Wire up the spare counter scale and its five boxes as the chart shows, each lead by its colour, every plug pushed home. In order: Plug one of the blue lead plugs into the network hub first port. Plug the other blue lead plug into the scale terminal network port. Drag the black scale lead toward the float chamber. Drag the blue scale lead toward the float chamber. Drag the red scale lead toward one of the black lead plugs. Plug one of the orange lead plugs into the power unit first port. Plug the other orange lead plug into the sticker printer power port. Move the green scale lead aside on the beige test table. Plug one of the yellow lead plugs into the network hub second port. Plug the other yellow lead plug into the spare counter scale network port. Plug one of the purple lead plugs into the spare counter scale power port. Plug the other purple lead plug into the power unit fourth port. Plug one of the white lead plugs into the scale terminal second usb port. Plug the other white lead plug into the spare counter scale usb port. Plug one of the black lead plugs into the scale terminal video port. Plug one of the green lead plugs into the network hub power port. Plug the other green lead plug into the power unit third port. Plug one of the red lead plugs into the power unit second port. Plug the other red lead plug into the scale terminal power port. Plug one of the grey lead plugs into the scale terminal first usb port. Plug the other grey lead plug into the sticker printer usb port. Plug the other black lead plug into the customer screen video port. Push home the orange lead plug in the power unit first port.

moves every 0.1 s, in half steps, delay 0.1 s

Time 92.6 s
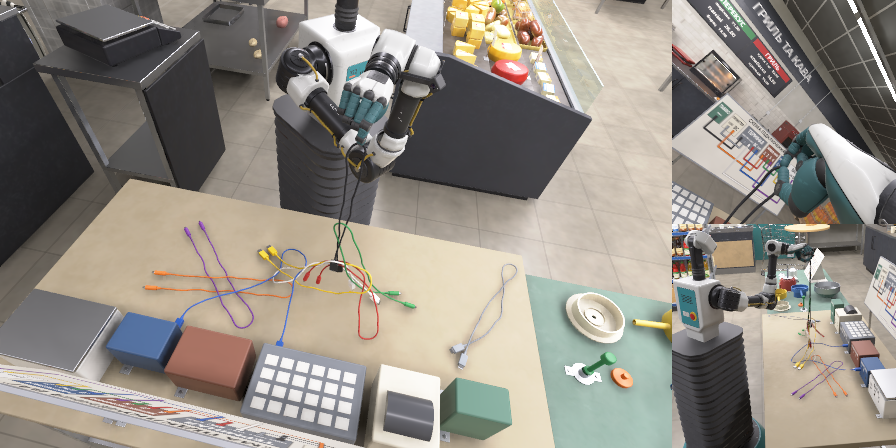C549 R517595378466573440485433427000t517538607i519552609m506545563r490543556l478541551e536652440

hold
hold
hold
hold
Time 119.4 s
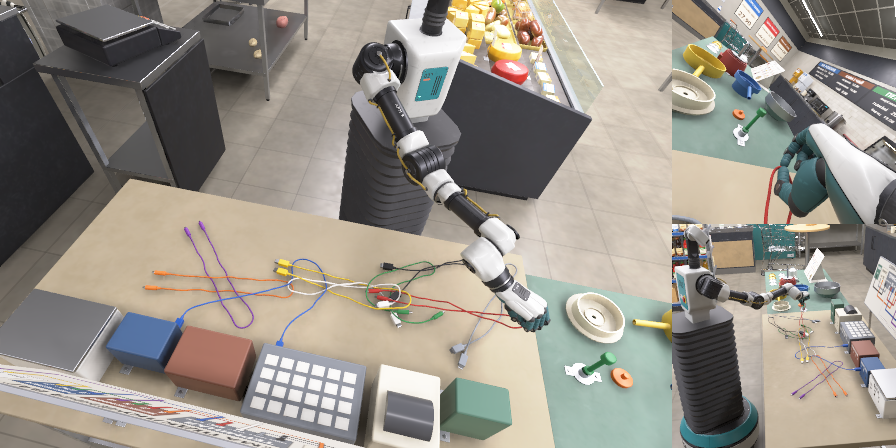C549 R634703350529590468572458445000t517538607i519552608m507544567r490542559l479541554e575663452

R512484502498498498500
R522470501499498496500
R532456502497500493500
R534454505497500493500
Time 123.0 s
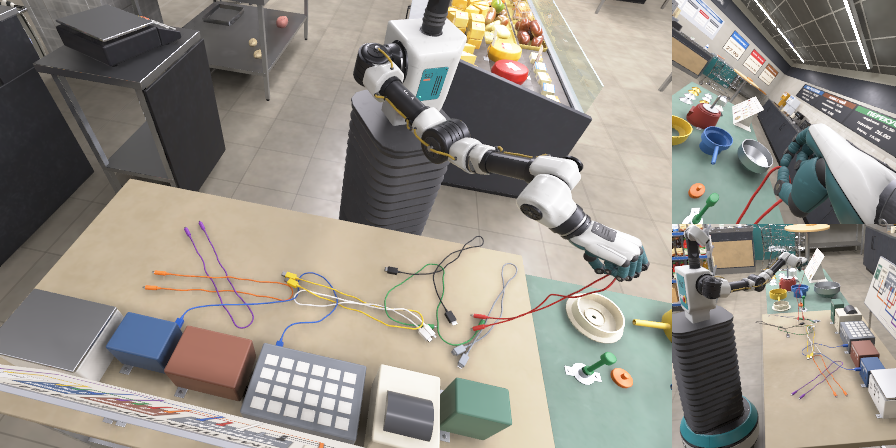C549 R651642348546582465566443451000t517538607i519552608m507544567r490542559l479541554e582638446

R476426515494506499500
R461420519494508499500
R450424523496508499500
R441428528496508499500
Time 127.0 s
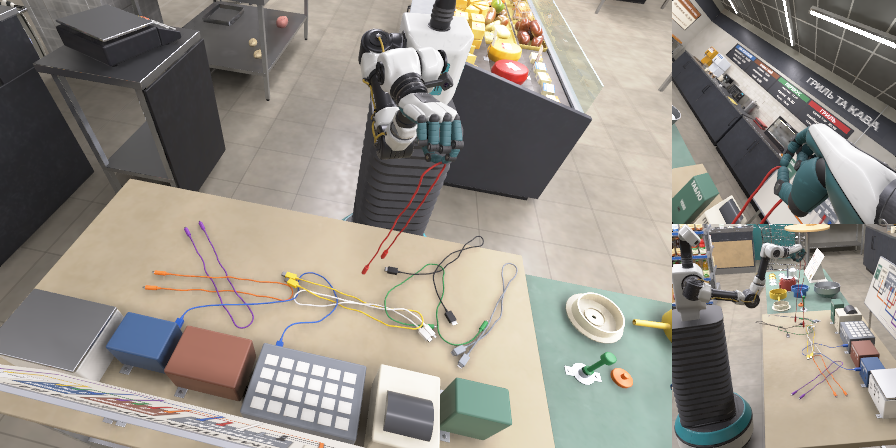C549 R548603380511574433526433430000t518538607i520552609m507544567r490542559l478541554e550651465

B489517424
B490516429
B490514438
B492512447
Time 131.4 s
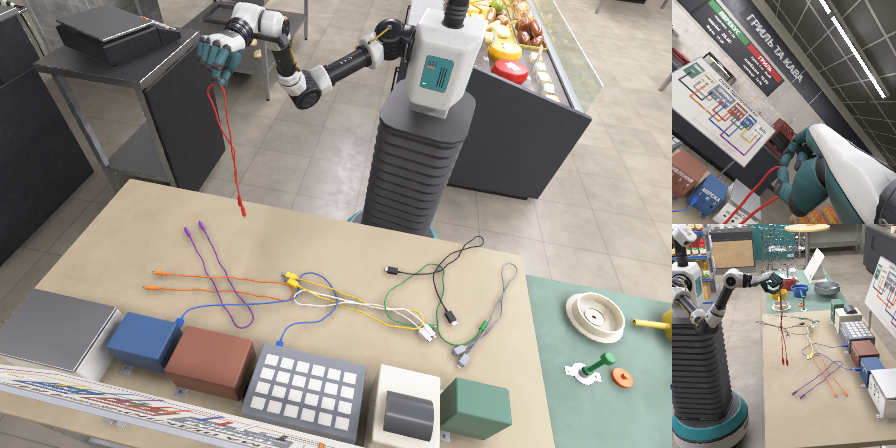C549 R442607441472569434492429430000t518538607i520552609m507544567r490542559l478541554e486654529

hold
hold
hold
hold
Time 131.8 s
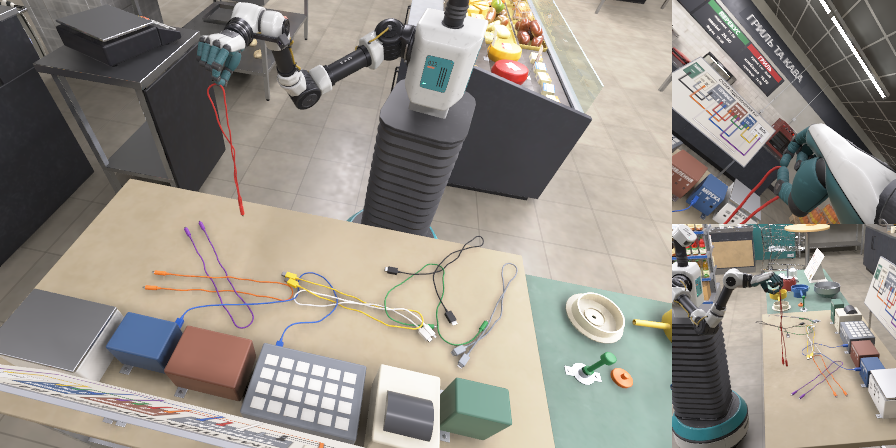C549 R442607442472569434492429430000t518538607i520552609m507544567r490542559l478541554e486654529

hold
hold
hold
hold
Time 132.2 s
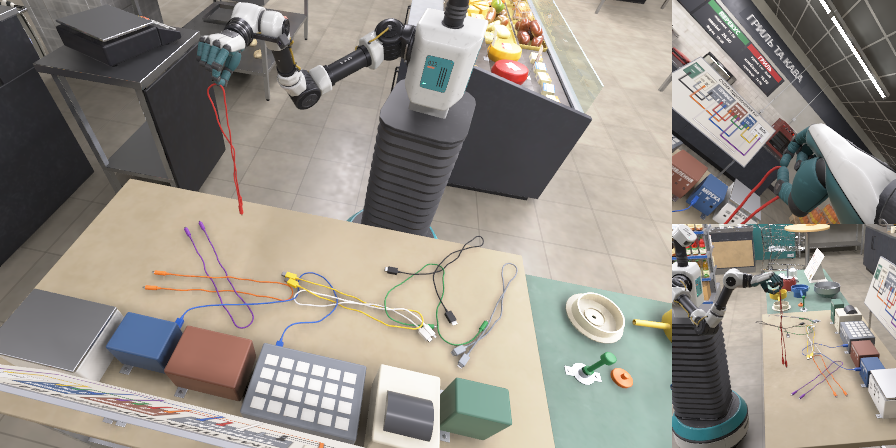C549 R442607441472569434492429430000t518538607i520552609m507544567r490542559l478541554e486654529

hold
hold
hold
hold
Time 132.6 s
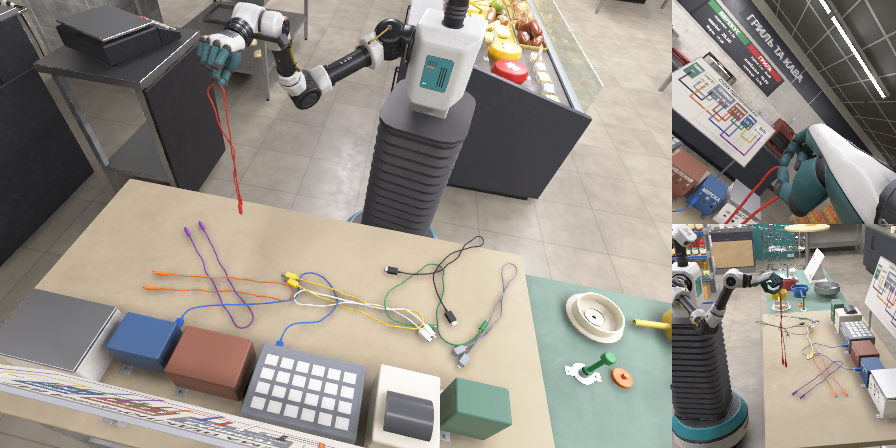C549 R442607441472569434492429430000t518538607i520552609m507544567r490542559l478541554e486654529

hold
hold
hold
hold
R501508494
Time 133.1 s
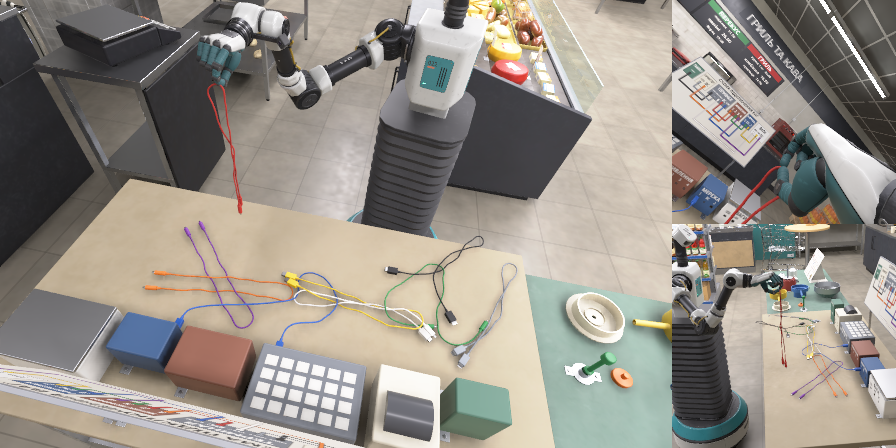C549 R442607441472569434492429430000t518538607i520552609m507544567r490542559l478541554e486654529

R498520484
R497528477500502500500
R497530477
R499534480
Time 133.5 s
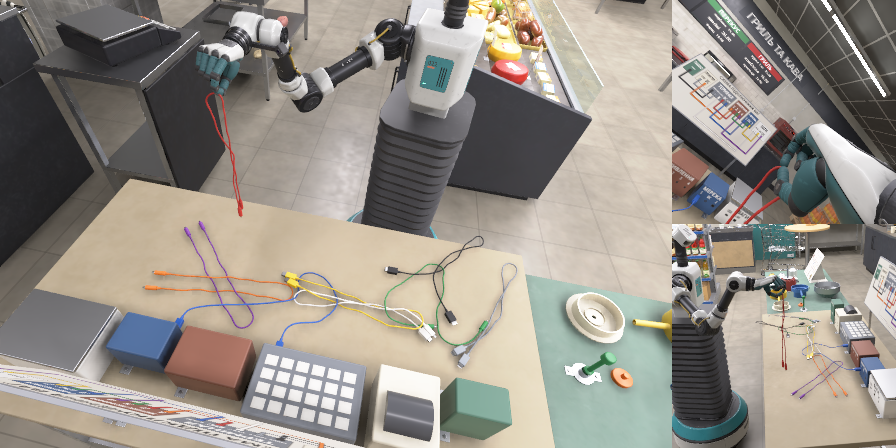C549 R441612438471569434491429430000t518538607i520552609m507544567r490542559l478541554e488656527

R500536484
R503536494500498500500
R507538505500496500500
R511532520500494502500
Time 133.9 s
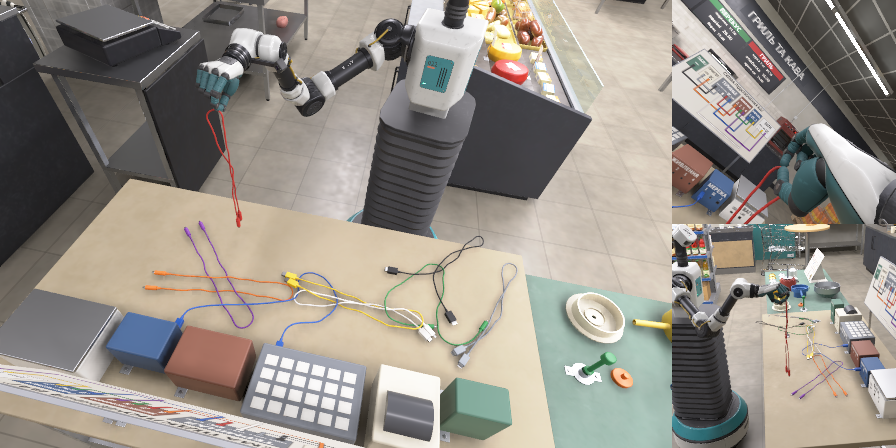C549 R441622435472569434492429430000t518538607i520552609m507544567r490542559l478541554e489661530

R516524531500494502500
R519518537500494500500
R521516537500492498500
R519512537500492500500
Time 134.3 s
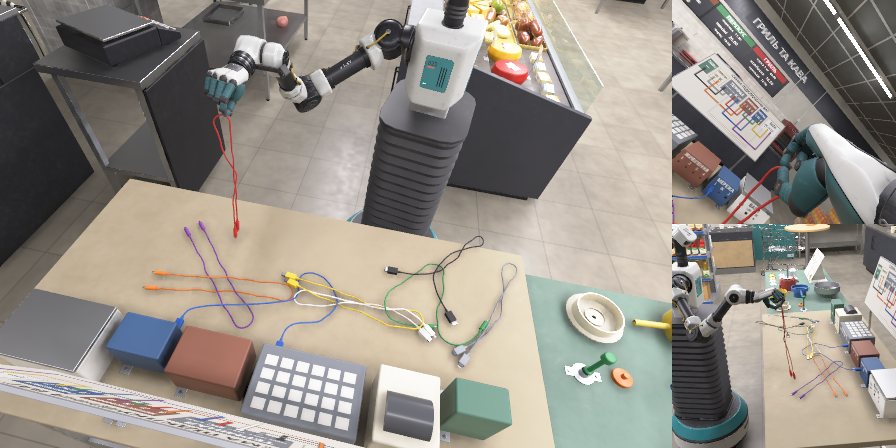C549 R444627442475569432496429429000t518538607i520552609m507544567r490542559l478541554e486664543

R520510533500492500500
R530508516500490500500
R543508498500486500500
R561508486502482500500
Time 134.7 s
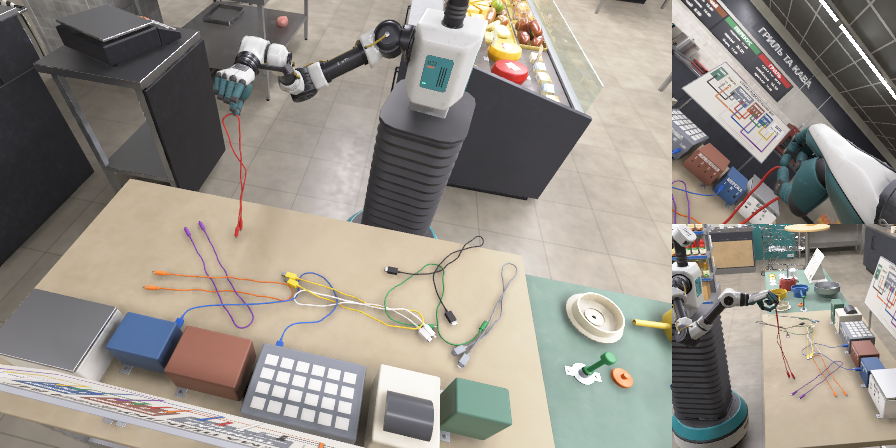C549 R448629446478569431500429429000t518538607i520552609m507544567r490542559l478541554e483663553

R573512482502478498500
R579514483502474498500
R581516483502474500500
R579516485502474500500t500505497
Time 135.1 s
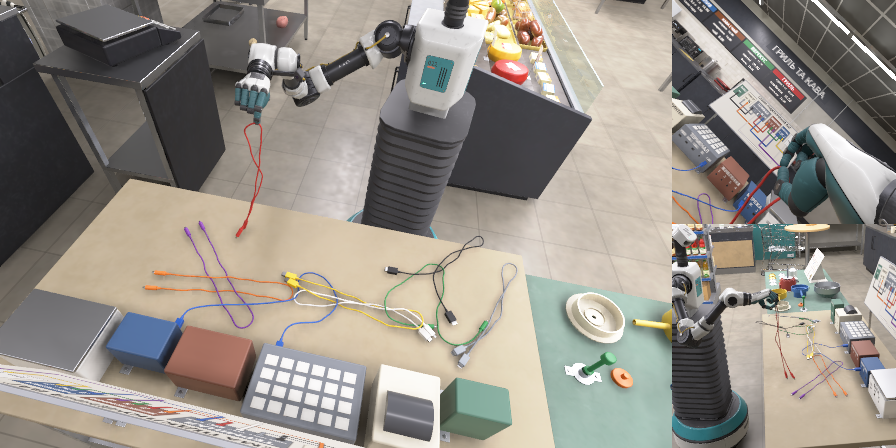C549 R463633442490570429511430429000t518538607i520552609m507544567r490542559l478541554e485666551

R581518483504474501500
R579520483504474501500
R579522483504474503500
R577526485506472503500
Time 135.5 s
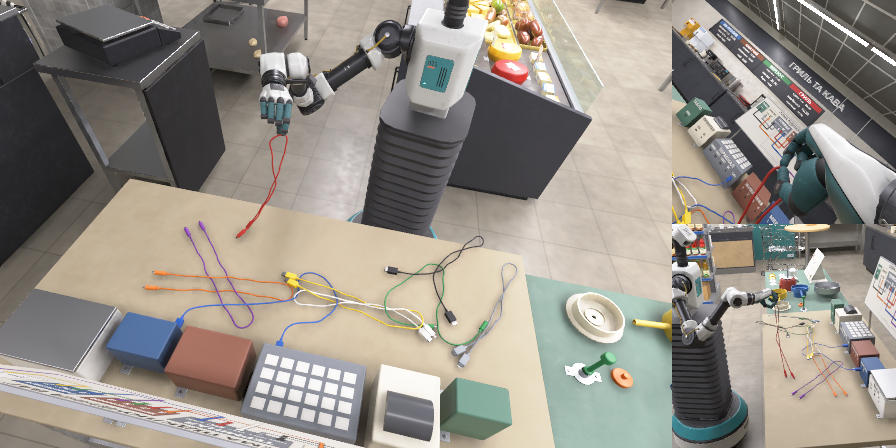C549 R479637438502572430524432431000t518538607i520552608m507544567r490542559l478541554e489671546

R577528485506472503500
R577530485506472503500i500496497
R575534486508472503500i500497498r500500499
R570538488507472505500
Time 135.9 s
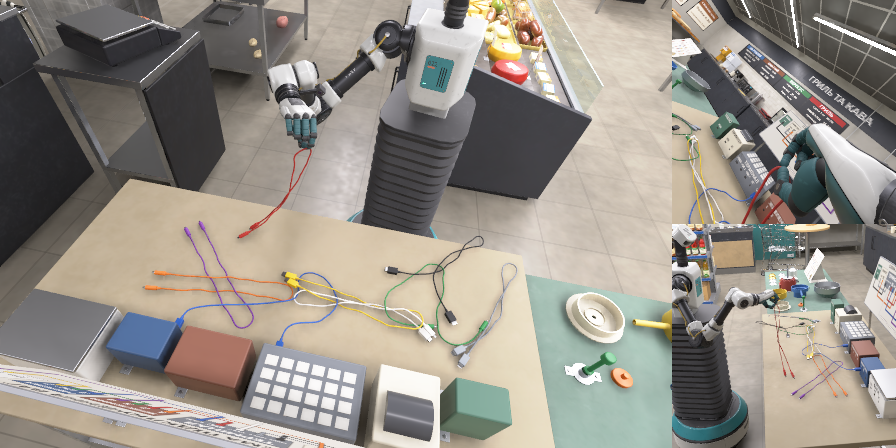C549 R497646435515575436541436435000t517539607i519552608m507544567r490542559l478541554e498677536

R568540487507472505500i501496497
R564544489509474505500i501496498
R564546489509474507500i501495497m500500499
R562550489509474509500t501506497l500500499
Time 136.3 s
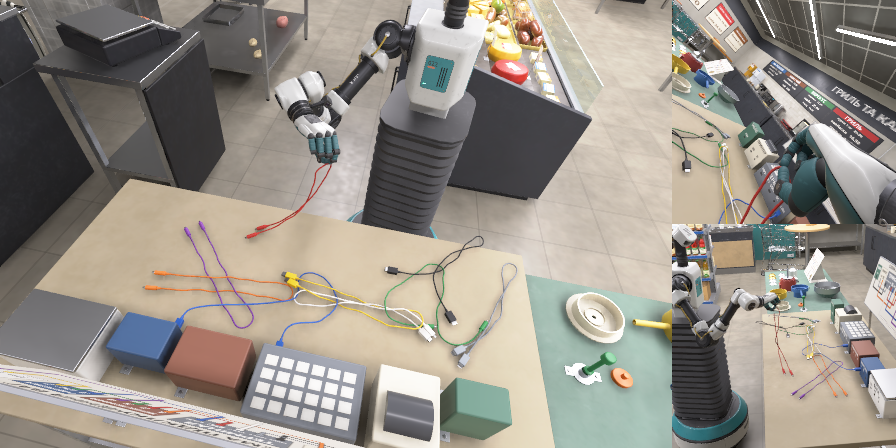C549 R509654432523579443554441440000t518539607i520552608m507544567r490542559l478541554e504681530

R560552488507472509500t501507496m500500498r499500498l500501498
R558554490507472509500i501494496m500501498r499501498
R556556492507474509500t501508496i501493496m500501498
R554560491507474509500r500501499l500500499
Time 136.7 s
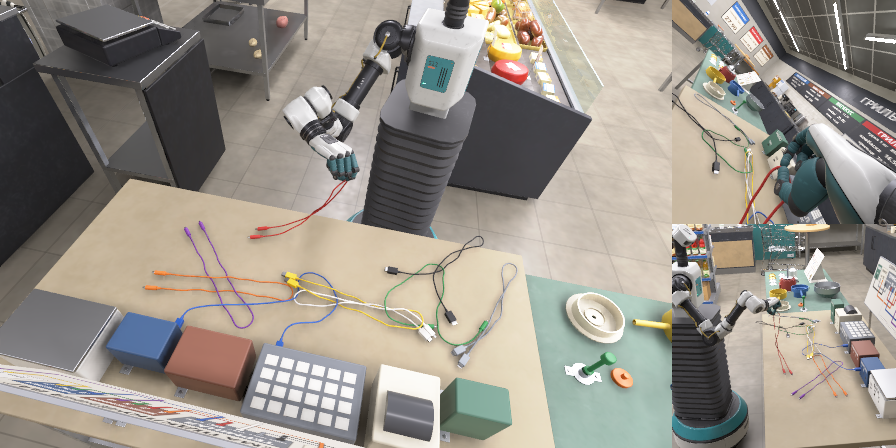C549 R521666430528583452568448449000t518539607i520552608m507545564r490543557l478542552e515684523

R552562491507474509500t500506497i500495497m500500499
R549562493507474509500t500504498i500496498m500499500l501500500
R548566493505476509500t501505497m500499501r500499501l501499501
R543568494505476509500i501495497
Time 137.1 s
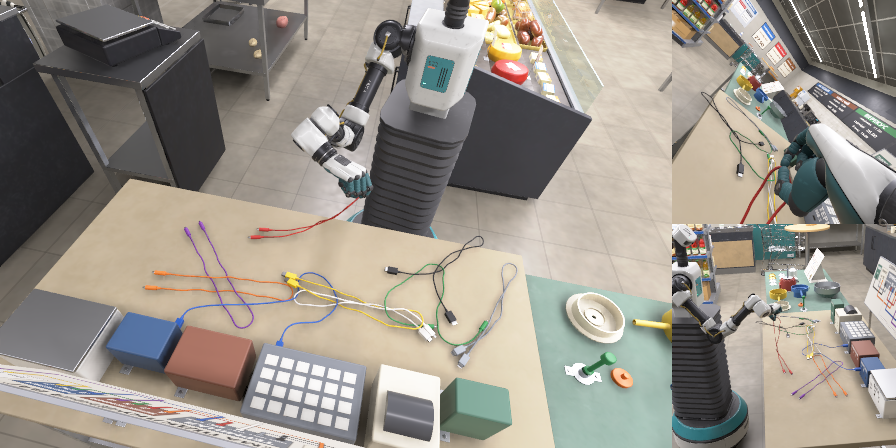C549 R531680428531587461580454461000t517539607i519552608m507545563r490543556l478542551e525686517

R539570495505478511500i501496497
R535570495505478511500m500500501r500500501
R533574495502480512500
R527574496502482512500i501496498l500500501
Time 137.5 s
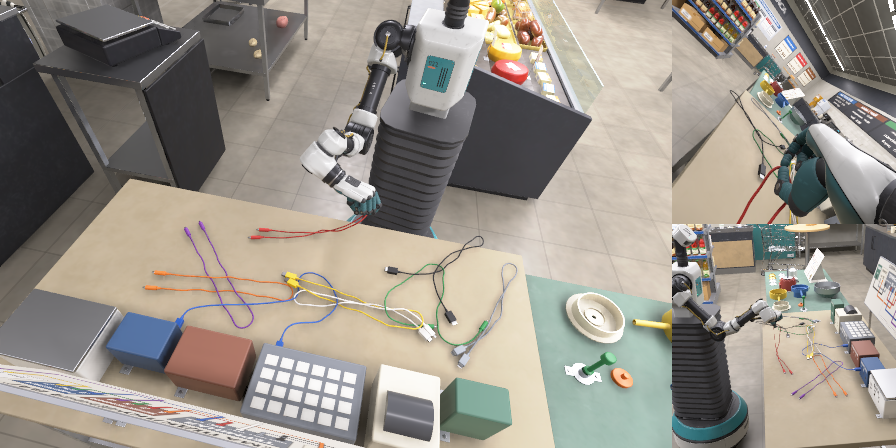C549 R539695427531590469588461473000t517539607i519552608m507544565r490542558l478541552e534687513

R523576497504482515500
R514576498504484517500t500504498
R512576500504488517500t500505497i500495497
R506576501502490516500t500504498i500496498
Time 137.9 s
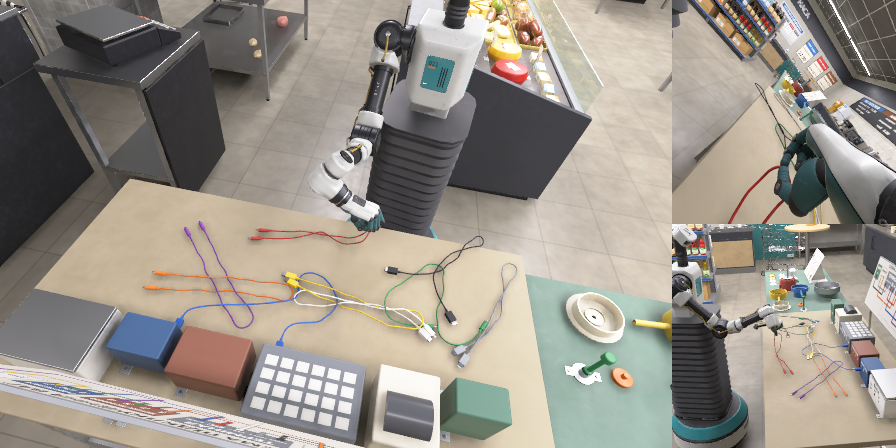C549 R542714427523594475595472484000t517539607i519552608m507544565r490542558l478541553e541686509

R502570500501492518500t501505497i501495497
R500554500502494516500t501506497r500500499l501500499
R502536500501496510500i501494497m500501499l500501499
R502516502499498506500i501495497m500501498r500501498l500501498
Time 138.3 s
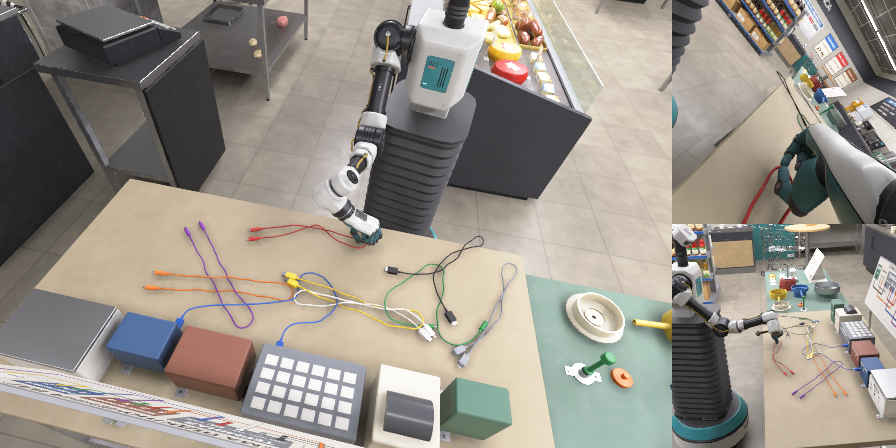C549 R542727426515596477598482488000t517539607i519552608m507544565r490542558l478541552e544686508

R502504502t501504498i501496498m500500499r500500499l500500499
Rm500499501r500500501l501499501
Rm500499502r500499502
Rm499500502l501500502
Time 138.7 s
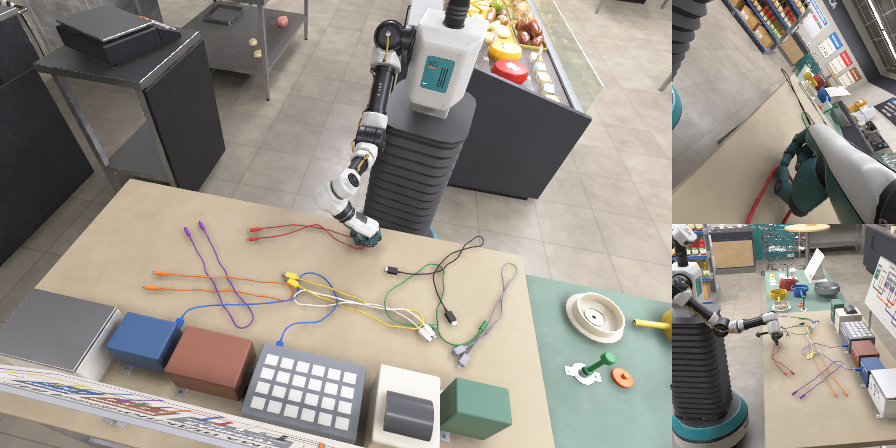C549 R542728427514596477598483489000t518539607i519552608m507544564r490542558l478541552e544686508

hold
Rm500500501r500500501l500500501
R500496500
Rm500500501
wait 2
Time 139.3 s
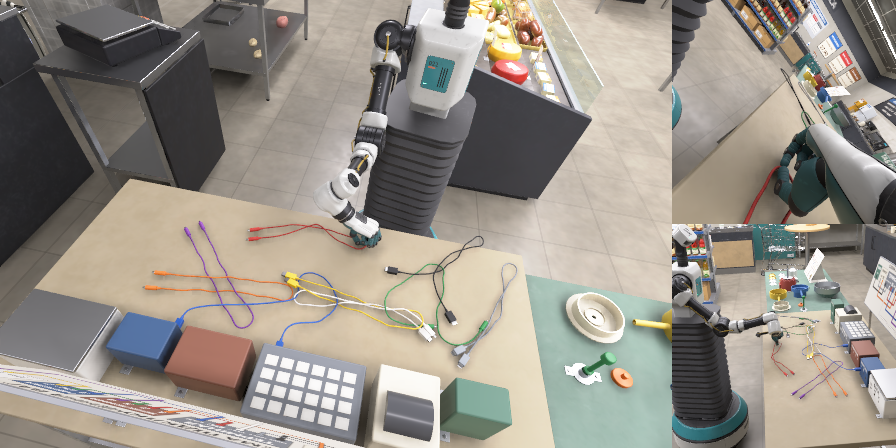C549 R542728426514596477598483489000t518539607i519552608m507544566r490542559l478541554e544686508

Rt500503498i500497498m500500501
Rt500499499i500502499m500499503r500499503l501499502
Rt500495499i499507499m500499504r500498504l501498503
Rt500494500i499508500m500500503r500499503l500499502
Rt500495500i499507500m500500502r500500502l500500502
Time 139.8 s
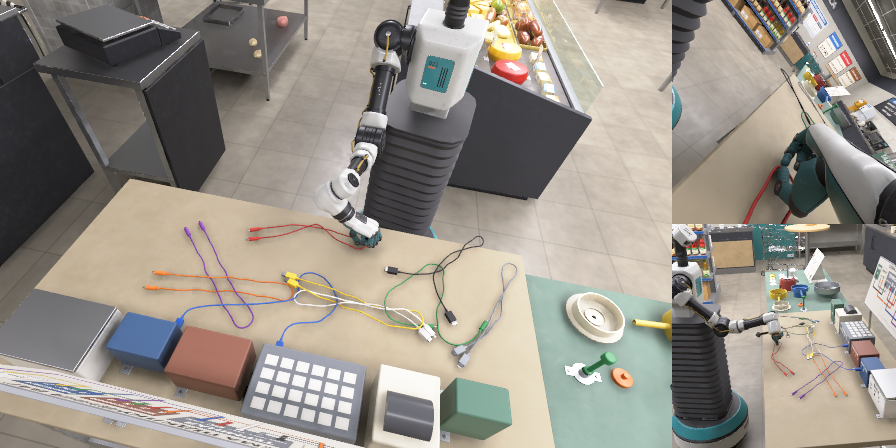C549 R542728426514596477598483489000t518538606i519555607m506543569r490541562l479539556e544686508

Ri499503500m500500502r500500502l500500502
R504492501m500500502r500500502
R504482501m500500502r500500502l500500502
R504468503m500500502
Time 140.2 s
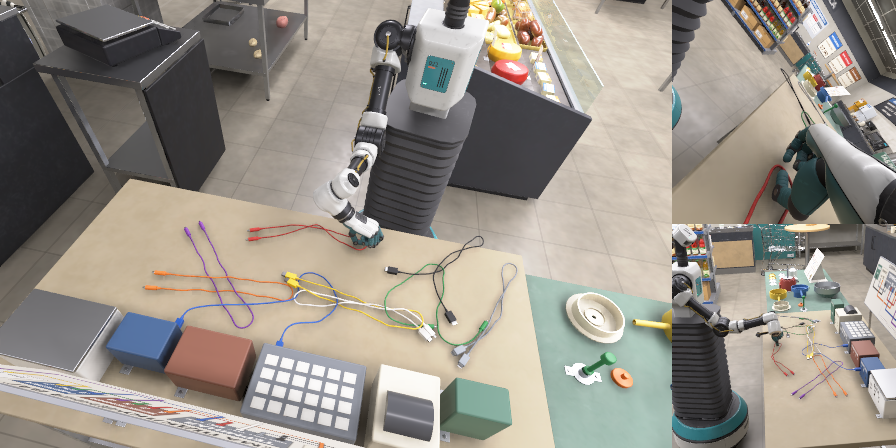C549 R542727426514596477598483489004t518533606i518561608m506543572r490540565l479539558e544686508

R502452502
R502440500501500496500
R502430500499500492500
R502434500500500488500
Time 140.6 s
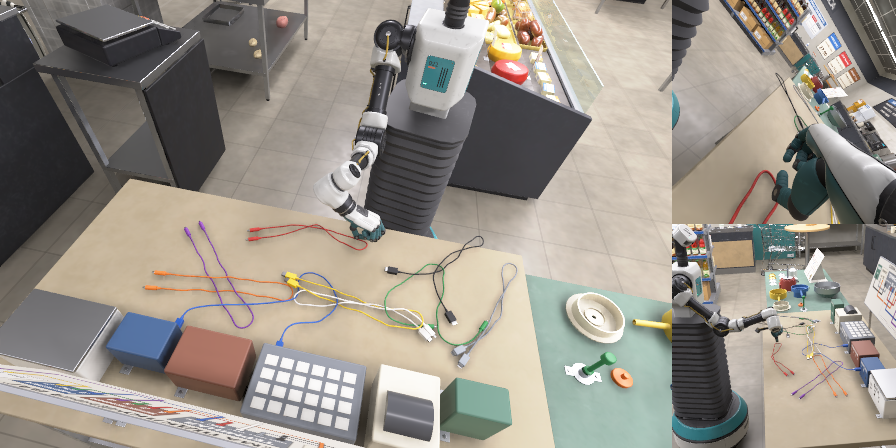C549 R542717426516596477598481488005t518533606i518561608m506543574r490541566l478539559e543685507

R502446502498500486500
R502464500500500488500
R502482500
hold
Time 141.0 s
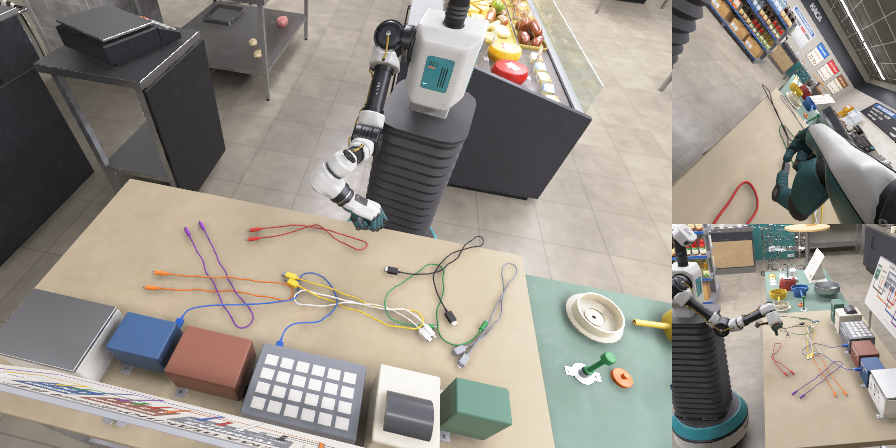C549 R542708426524594476596473489005t518533606i518561608m506543574r490541566l478539559e540684506

hold
hold
hold
B501498502
B503491510
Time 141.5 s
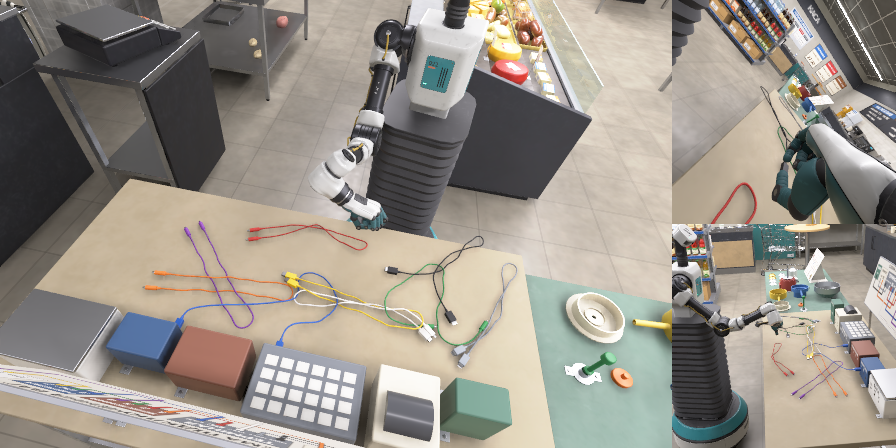C549 R542708426524594476596473489005t518533606i518561608m506543574r490541566l478539559e540684506

B505480523
B508470535
B512460546
B515452556
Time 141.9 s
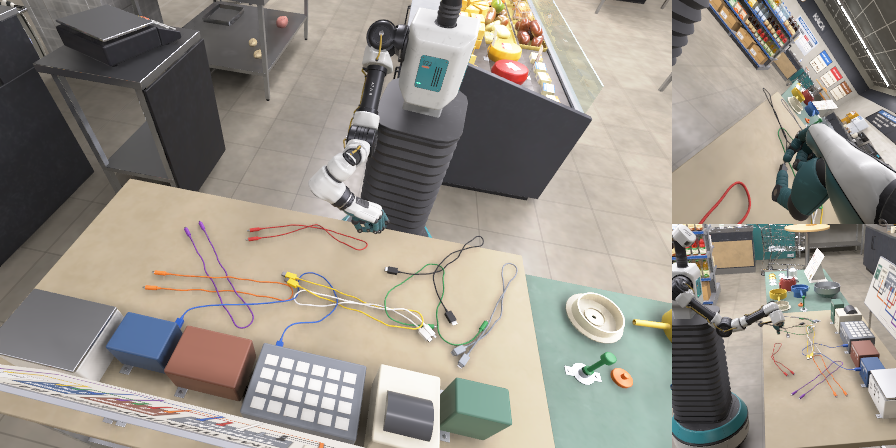C549 R543708423526594479596473498005t518533606i518561608m506543574r490541566l478539559e532683502

B518446564
B520440571
R500498500 B521437574
B522435577
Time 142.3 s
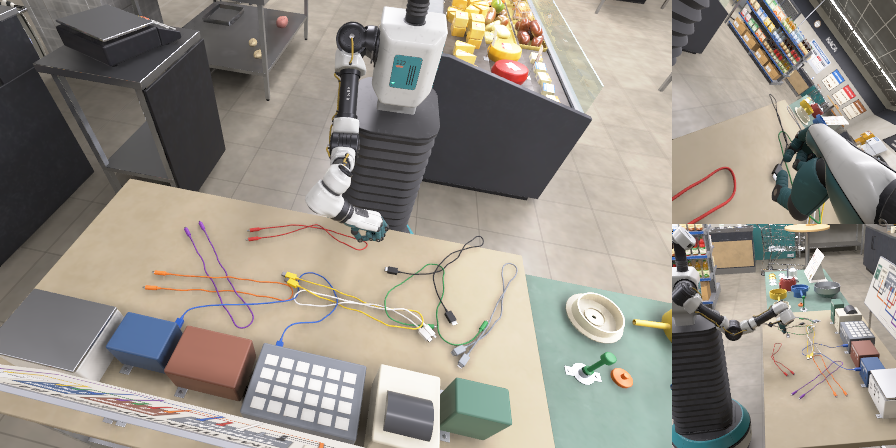C549 R543708415529594484595473514005t518533606i518561608m506543574r490541566l478539559e522683494

B523434578
B522434578
B520439573
B519444567
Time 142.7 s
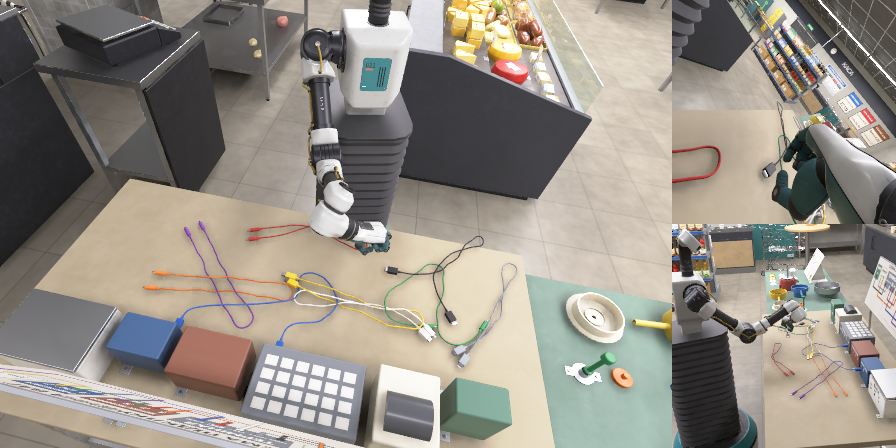C549 R545708405533594492589473538005t518533606i518561608m506543574r490541566l478539559e505683474

B517449560
B514456551
B510466540
B507476529
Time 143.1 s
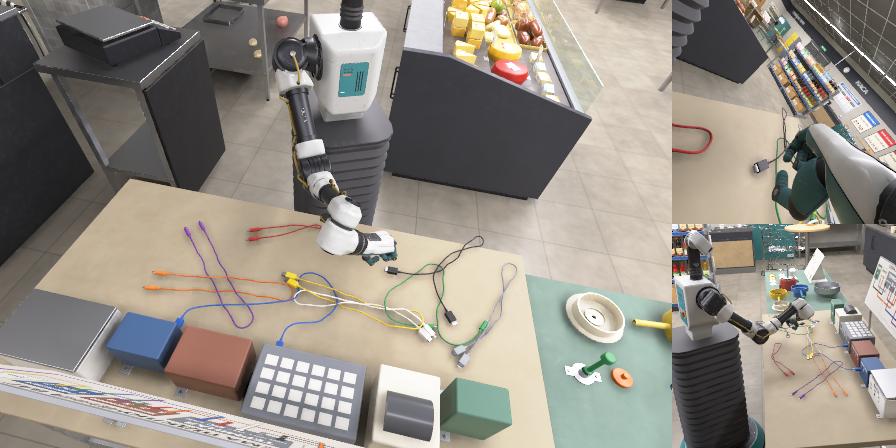C549 R549708400533594496582473550005t518533606i518561608m506543574r490541566l478539559e499683463

B504485518
hold
hold
hold
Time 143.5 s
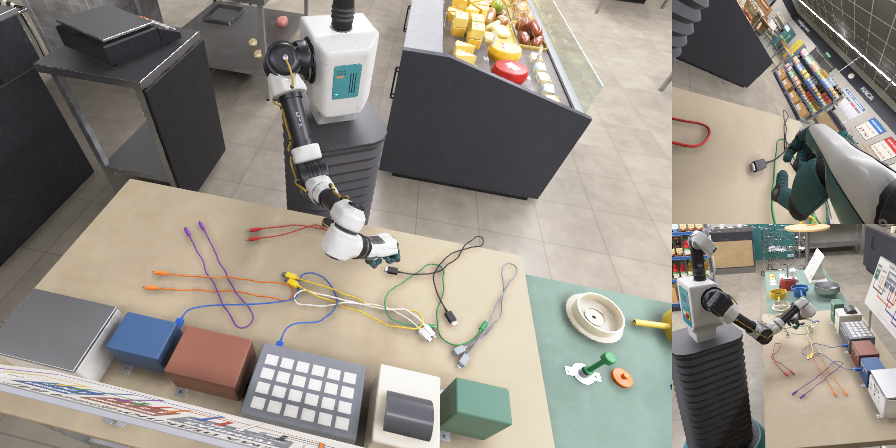C549 R550708399533594498580473553005t518533606i518561608m506543574r490541566l478539559e497684459

hold
hold
hold
hold
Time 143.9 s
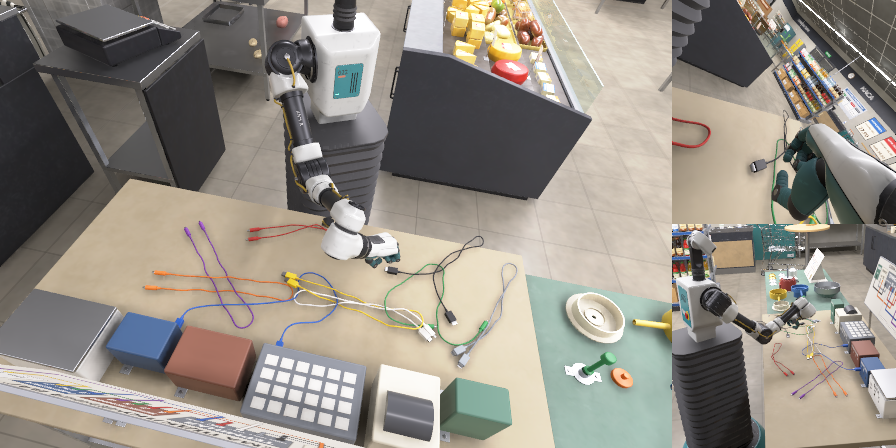C549 R550708399533594498580473553005t518533606i518561608m506543574r490541566l478539559e497684458

hold
R499496494498510502500t500499500i500501500
R492496483498522502500
R479498475495532503500
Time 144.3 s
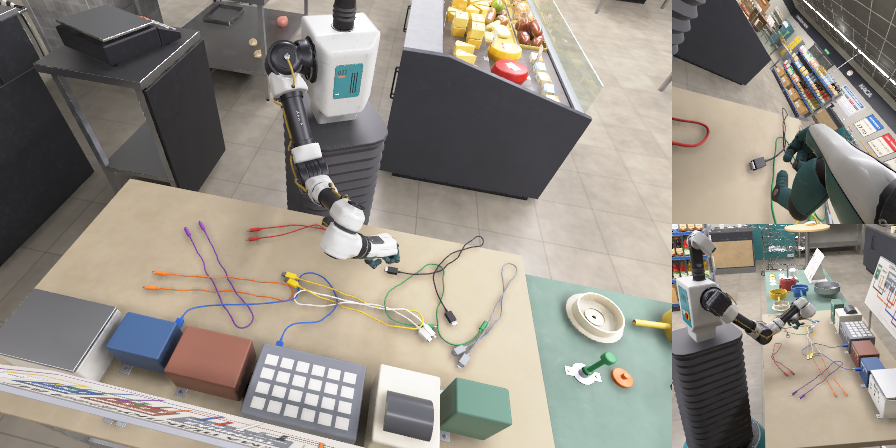C549 R549708397532594495584474548006t517532606i518562608m506543574r490541566l478539559e496685459

R467498473493536503500
R449498473493538503500
R435496471495540503500
R421498471495540503500
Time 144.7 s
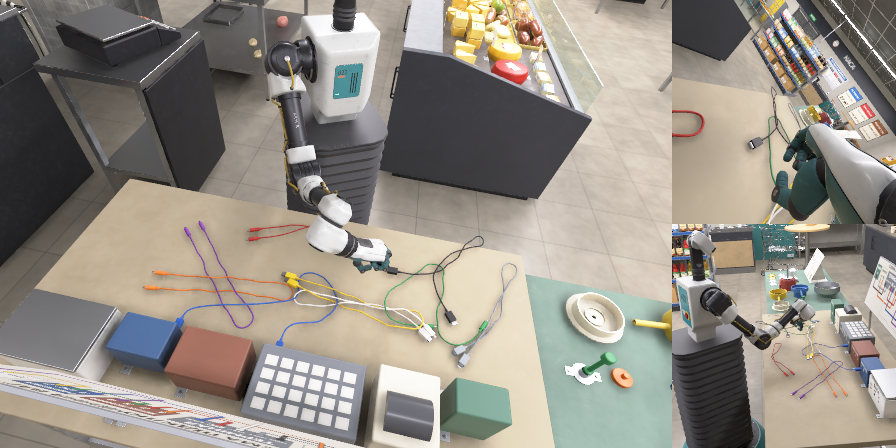C549 R539708390527595483594477524006t517532606i518562608m506543574r490541566l478539559e488690463

R411498473495540503500
R401498474495540505500
R392498475495540505500
R388500476497538506500
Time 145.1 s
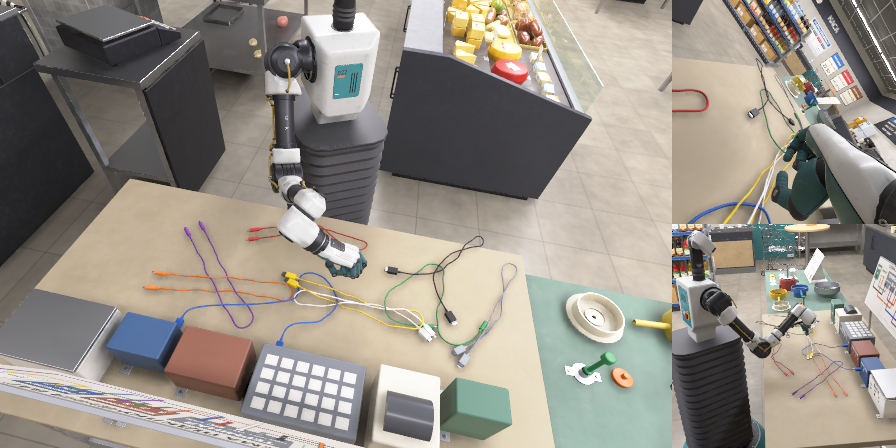C549 R521708385519595475598480500006t517532606i518562608m506543574r490541566l478539559e477693466

R388500480497534504500
R389498482497532504500
R389498484497532506500
R389498484497532506500
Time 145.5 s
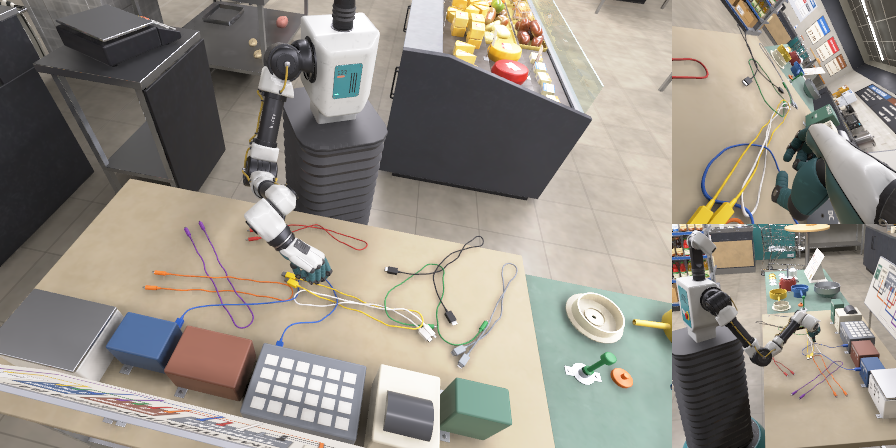C549 R497708380510595470596483476006t517532606i518562608m506543574r490541566l478539559e456694470

R389500484499532506500
R389498486499530504500
R389498488499530504500
R386500490497530506500
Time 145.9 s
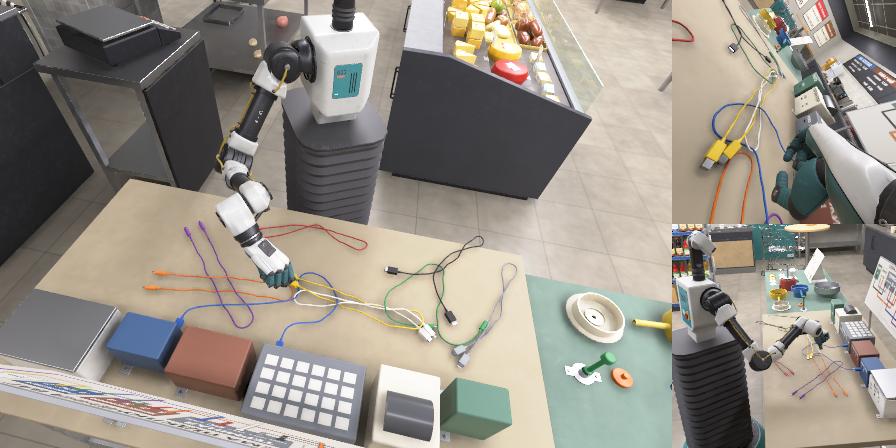C549 R473709377500595468589486456006t517532606i518562608m506543574r490541566l478539559e435688474

R386500490499532506500
R388500492499532506500
R388498494499532506500
R388500494499532506500
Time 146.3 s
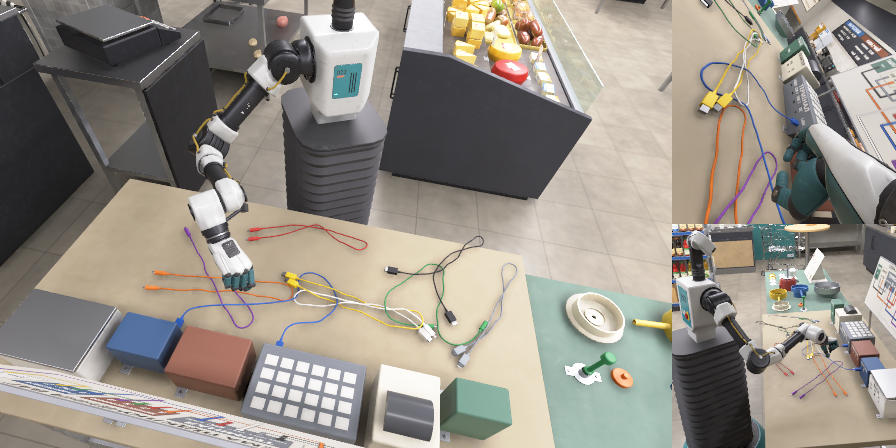C549 R446709375488595470575489435006t517532606i518562608m506543574r490541566l478539559e413674481

R387500496501532506500
R387500498501534504500
R387500498501534506500
R389500502501536506500
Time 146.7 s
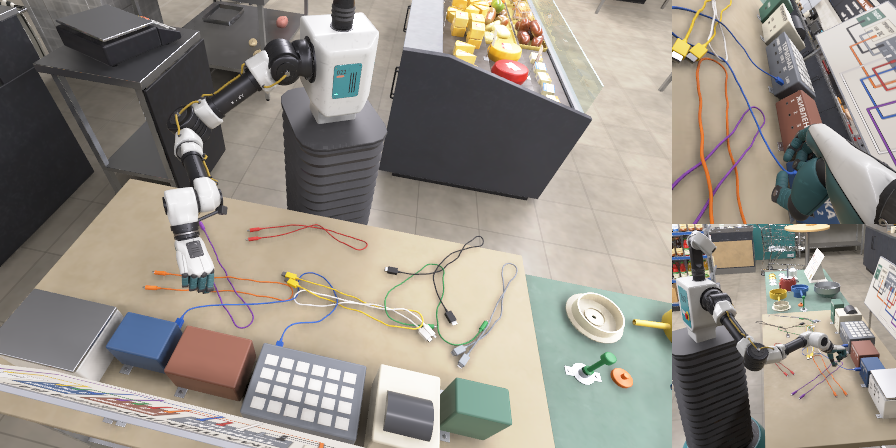C549 R422710374478594475558492419006t517532606i518562608m506543574r490541566l478539559e403660484

R392502505501538506500
R400502508503540507500
R410502511503540507500
R423502515503540505500
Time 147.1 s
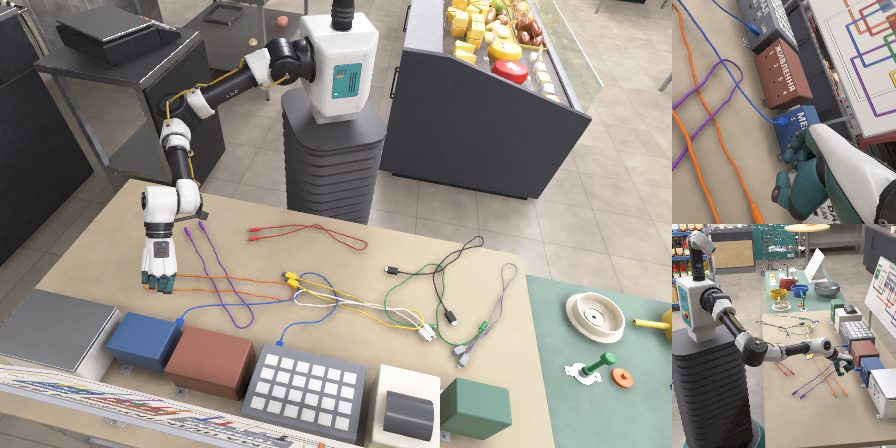C549 R400711376469594484533495406006t517532606i518562608m506543574r490541566l478539559e399653485

R435502519503540505500
R450502523503538505500
R466502526503536505500
R481500524503530505500
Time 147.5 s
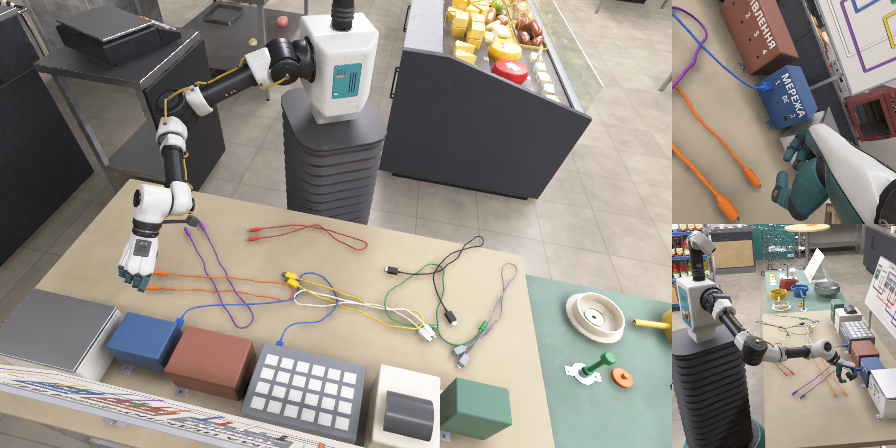C549 R388712380464593496506498400006t517532606i518562608m506543574r490541566l478539559e399652486

R493500519503522505500
R500498512502512502500
hold
hold
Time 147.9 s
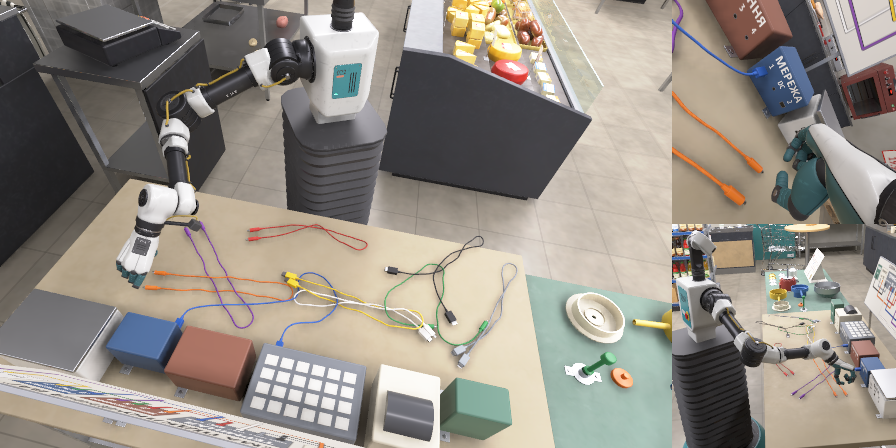C549 R387713383462593501496500400006t517532606i518562608m506543574r490541566l478539559e399654486

hold
R502498502499500494500
R506500503500500486500
R510508503501498480500
R514518502499498478500
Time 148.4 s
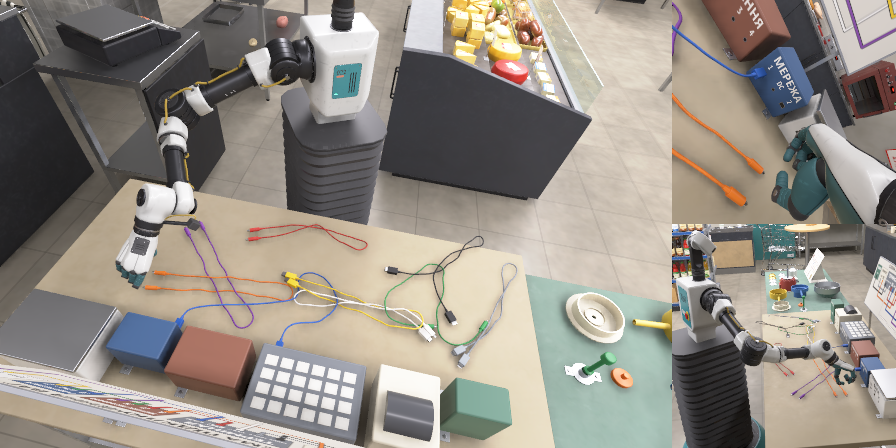C549 R388713383466594501496499400006t517532606i518562608m506543574r490541566l478539559e398652486

R516528500499498476500
R518536501499498478500
R520542501500498484500
R518546501500498488500
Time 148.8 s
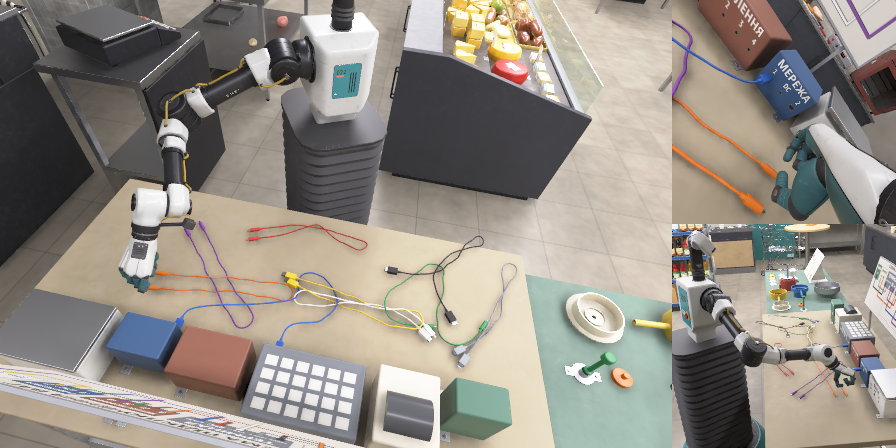C549 R391720382482598500497500400006t517532606i518562608m506543574r490541566l478539559e400655486

R514538502
R508528503
R504512503
hold
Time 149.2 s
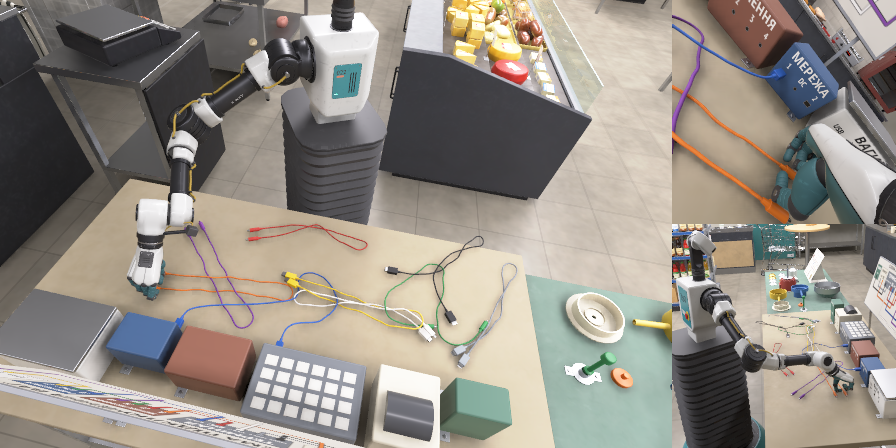C549 R394728382488599500498500400006t517532606i518562608m506543574r490541566l478539559e405664486

hold
hold
Rt500505500i500495500
hold
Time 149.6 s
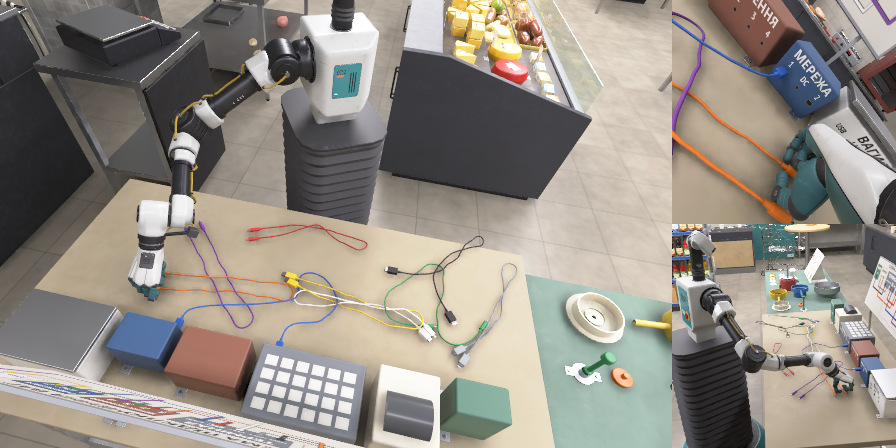C549 R394729382488599500498500400006t517532606i518562608m506543574r490541566l478539559e405665486

hold
Ri501495500
hold
Rt500501500i501495500
